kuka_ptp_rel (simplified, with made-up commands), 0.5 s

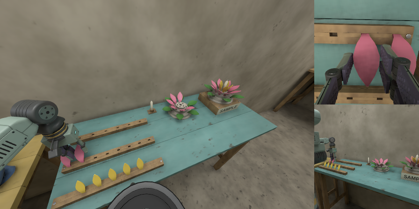R joints -103 100 78 120 76 95 153, 530 266 890, -1 0 -100, -13 99 0, 39. Torso joints 611. Base. Camera 238 -20 1349, 74 -18 -65, -24 -97 0

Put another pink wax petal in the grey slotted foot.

PTP_REL {A1 0.39, A2 2.74, A3 -4.59, A4 -2.35, A5 -4.45, A6 3.07, A7 0.48}
GRIP(36.3)
